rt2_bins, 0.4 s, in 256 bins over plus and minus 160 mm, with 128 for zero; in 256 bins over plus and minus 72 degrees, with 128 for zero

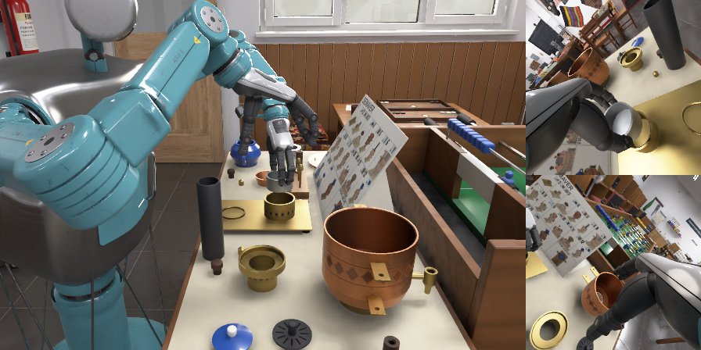R 520 -60 302, 8 4 -100, 88 47 9, 96, tips 15 -12 123, 21 106 124, 4 106 125. L 462 209 124, 1 -3 -100, -55 83 -3, 61, tips 15 -9 124, 24 -85 125, 6 -86 125. Base. Camera 674 -706 529, -25 88 -40, 96 26 -1

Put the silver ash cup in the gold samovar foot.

0 128 128 128 128 128 128 0 128 128 128 128 128 128 128 128 128 128 128 122 128 128 128 133 129 129 129 128 128 128 128 127 129 128 128 128
